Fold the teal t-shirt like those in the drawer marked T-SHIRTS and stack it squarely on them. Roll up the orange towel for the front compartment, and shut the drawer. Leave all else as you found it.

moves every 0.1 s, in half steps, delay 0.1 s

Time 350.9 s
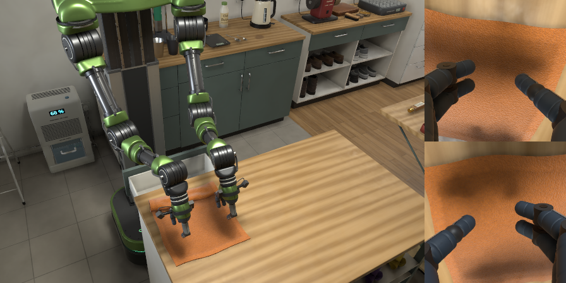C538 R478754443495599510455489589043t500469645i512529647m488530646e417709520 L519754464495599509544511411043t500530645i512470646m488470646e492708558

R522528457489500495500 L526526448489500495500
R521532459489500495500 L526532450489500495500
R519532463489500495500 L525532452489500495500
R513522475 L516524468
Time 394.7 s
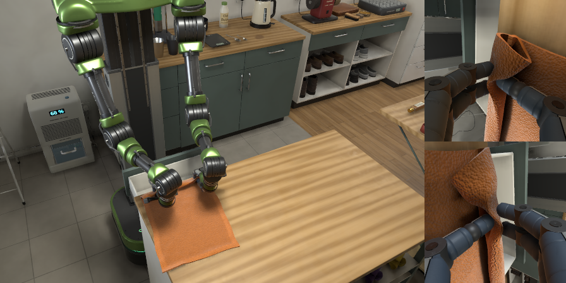C538 R450766498463557573474418551003t500490643i512510646m488511646e408718532 L491766519463558573526582449002t500510644i512490646m488491646e487718572

hold
R500498500488500494500 L500498500488500494500
R501496498475500487500 L501496498475500487500
R500494500464500482500t500502500i500497499m500497499 L500494500464500482500t500497500i500503499m500503499
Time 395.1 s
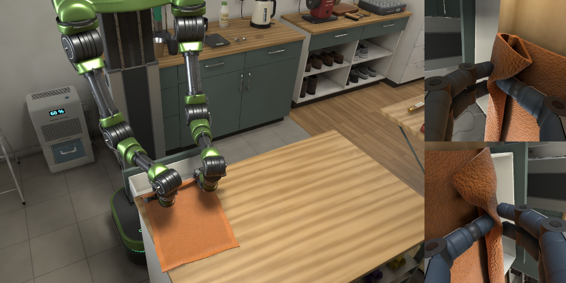C538 R450766498463558572474419552003t500490643i512510646m488511646e408718532 L491766519463559572526581447002t500510644i512490646m488491646e487718573

R500494500461500480500t500496502i500503500m500502500 L502494501461500480500t500503501i500497500m500497500
R501496498459500479500t500493502i500506500m500505500 L501494498461500480500t500507502i500494501m500493501
R502496496461500480500t500492502i500507501m500506501 L502496496461500480500
R504496493463500481500t500493501i500506500m500505500 L504496493464500482500t500507501i500494501m500494501
